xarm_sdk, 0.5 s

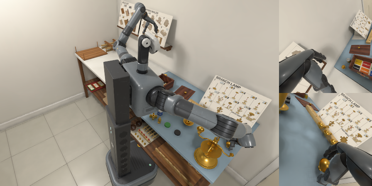R 543 -436 29, 0 -1 -100, 73 68 0, 59, tips 16 9 124, 27 85 125, 6 85 124, -13 40 66. L 399 549 496, 1 0 -100, -98 20 -1, 96, tips 17 13 122, 29 -106 123, 6 -107 125, -18 -107 121. Base. Camera -330 -707 966, 36 68 -63, 90 -43 5
right.set_servo_cartesian([543.0, -436.1, 28.6, -179.8, 0.3, 132.9])
right.set_gripper_position(527)
right.move_thumb(16.4, 9.0, 123.8)
right.move_index(27.0, 85.0, 124.8)
right.move_middle(5.6, 85.1, 124.2)
right.move_ring(-13.1, 40.0, 66.2)
left.set_servo_cartesian([399.0, 548.9, 495.9, -179.7, 0.0, -101.4])
left.set_gripper_position(850)
left.move_thumb(16.9, 12.7, 121.9)
left.move_index(29.1, -106.0, 123.5)
left.move_middle(5.6, -106.9, 124.6)
left.move_ring(-18.0, -107.0, 121.0)
base.move(0.0, 0.0, 0.0)

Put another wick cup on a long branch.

right.set_servo_cartesian([542.7, -436.4, 26.1, -179.9, 0.3, 132.9])
right.set_gripper_position(451)
right.move_thumb(16.4, 14.0, 123.8)
right.move_index(27.0, 80.0, 124.8)
right.move_middle(5.6, 80.1, 125.2)
right.move_ring(-13.2, 40.2, 66.0)
left.set_servo_cartesian([399.0, 548.7, 496.0, -179.8, -0.1, -101.4])
left.move_thumb(16.9, 12.6, 122.0)
base.move(0.1, 0.0, 0.0)
